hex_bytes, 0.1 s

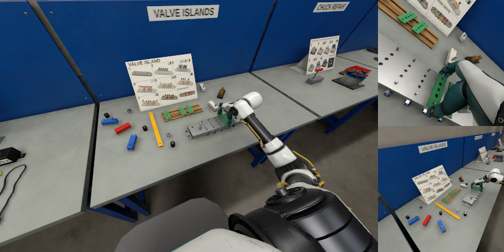R 218 527 536, 0 100 1, -38 -1 93, 82, tips 15 -3 125, 24 94 126, 6 94 125, -10 43 55, -22 42 51. Base. Head -23 46. Camera 571, 1 74 67, 100 -1 0

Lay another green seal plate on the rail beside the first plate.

8008008008008008001148007E17F88008187FF8008388008017F880E800800800800800800800800
